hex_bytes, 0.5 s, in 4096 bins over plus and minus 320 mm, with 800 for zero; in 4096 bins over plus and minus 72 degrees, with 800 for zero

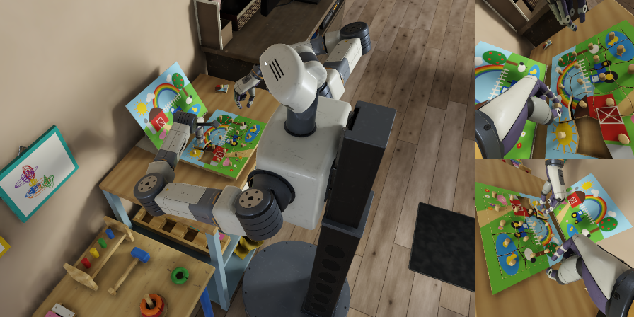R -21 1020 1224, -4 100 -1, -96 -4 -26, 8, tips 15 30 125, 16 64 125, 6 43 74, -10 40 66, -21 39 60. L -198 1060 1076, 0 100 4, -8 4 -100, 1, tips 15 -35 124, 16 -57 125, 6 -45 63, -10 -43 56, -22 -42 51. Base. Camera 1108, -4 74 67, 100 5 0

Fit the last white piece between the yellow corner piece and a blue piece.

6D1836828800800800EB88008008008008008008008008008008008008008008007FF8058438007F8781FFF800800800800800800800800800800800800800800800800800800
